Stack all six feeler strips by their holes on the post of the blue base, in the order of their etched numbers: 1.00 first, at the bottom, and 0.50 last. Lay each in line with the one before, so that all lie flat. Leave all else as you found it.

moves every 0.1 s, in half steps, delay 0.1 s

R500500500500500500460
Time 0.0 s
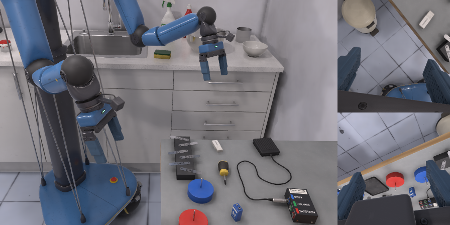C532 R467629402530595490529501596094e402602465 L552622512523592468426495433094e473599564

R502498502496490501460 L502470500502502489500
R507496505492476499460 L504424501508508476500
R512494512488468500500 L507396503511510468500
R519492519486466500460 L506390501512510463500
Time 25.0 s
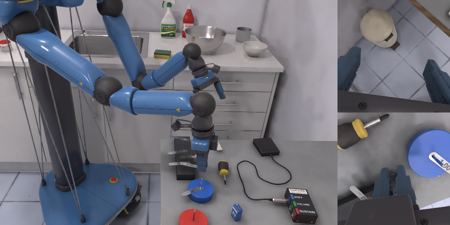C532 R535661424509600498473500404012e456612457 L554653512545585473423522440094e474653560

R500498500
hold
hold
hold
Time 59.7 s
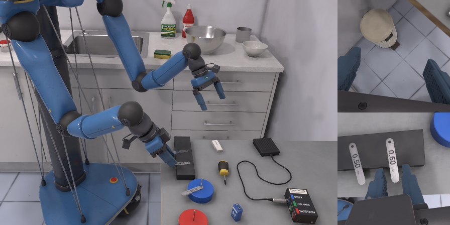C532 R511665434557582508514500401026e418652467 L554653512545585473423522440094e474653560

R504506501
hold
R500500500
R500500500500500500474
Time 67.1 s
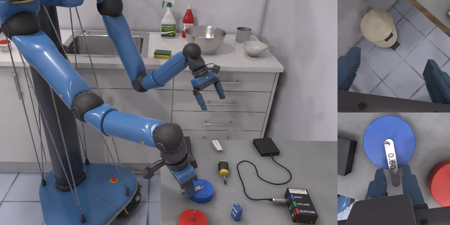C532 R523665403529595516547500412026e443619442 L554653512545585473423522440094e474653560

R491450532501504494500
R479462558502510489500
R471478582504512487500
R467492595506510487500
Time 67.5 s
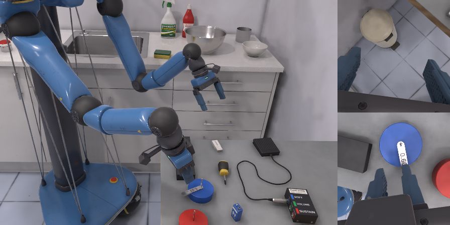C532 R520655411535593514542498409026e437631449 L554653512545585473423522440094e474653560

R464504601506510489500
R464510601506510489500
R464516601508510487500
R467520595508510487500
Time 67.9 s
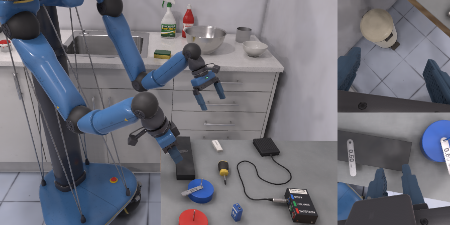C532 R513655430544589514536498407026e429643459 L554653512545585473423522440094e474653560

R474518575508510488500
R483512554508508488500
R492508528505504493500
R497504509502502498500
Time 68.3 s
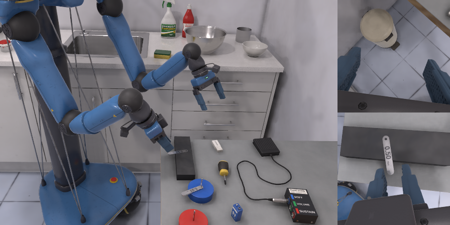C532 R507658447553583515528499404026e417653470 L554653512545585473423522440094e474653560

hold
hold
hold
hold
R513518504
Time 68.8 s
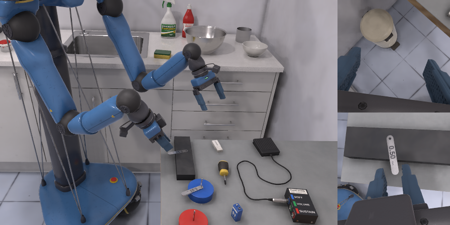C532 R507659448554583515527500404026e416654471 L554653512545585473423522440094e474653560

R523536506
R521536507
R515524506
R509514505
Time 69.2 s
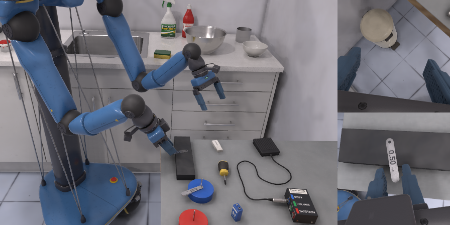C532 R511665449554583516528500404026e416654472 L554653512545585473423522440094e474653560

R504506501
R502502500
hold
hold
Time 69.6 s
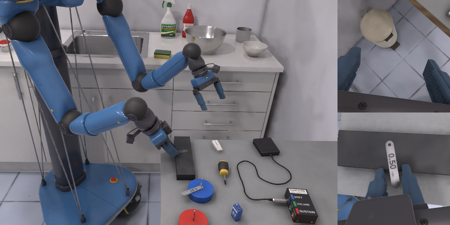C532 R512667449554583515528500404026e416654472 L554653512545585473423522440094e474653560

R500500500500500500474
hold
hold
hold
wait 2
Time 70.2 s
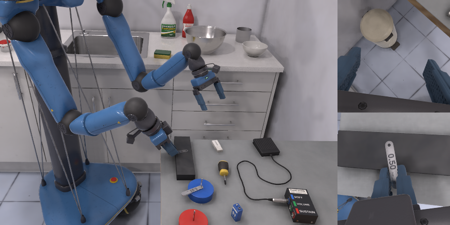C532 R512667449554583515528500404012e416654472 L554653512545585473423522440094e474653560

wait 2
R498498500
R498492500
R500482500
R500462500
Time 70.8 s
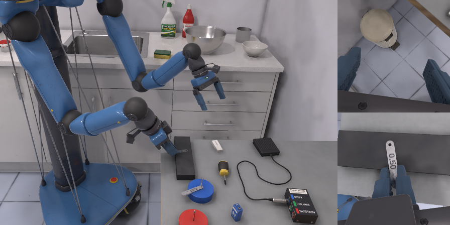C532 R512666449554583515527500404012e417654472 L554653512545585473423522440094e474653560

R500450500
R500464500
R500488502
hold
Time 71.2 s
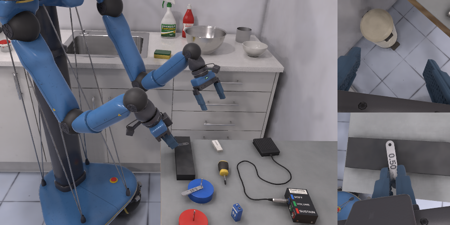C532 R512658449554583515527500404012e420652471 L554653512545585473423522440094e474653560

hold
R502484486500496502500
R507472466498492502500
R513472443499490504500
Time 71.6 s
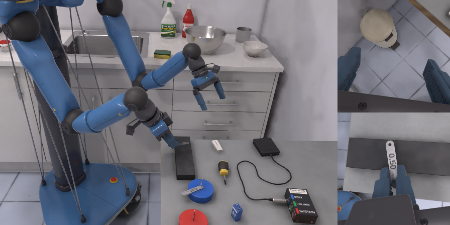C532 R512657448554583516529500404012e421651470 L554653512545585473423522440094e474653560

R517480422499490504500
R520488412499490504500
R519496410499490504500
R517500410498492502500
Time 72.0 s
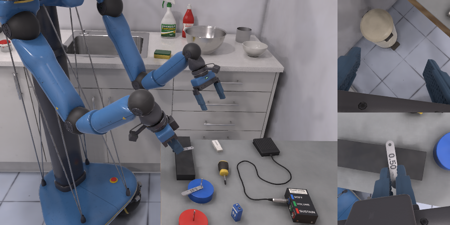C532 R517652430549585520537501407012e431640456 L554653512545585473423522440094e474653560

R518502412496492503500
R520504412496492503500
R518506416497492505500
R513508435497490505500
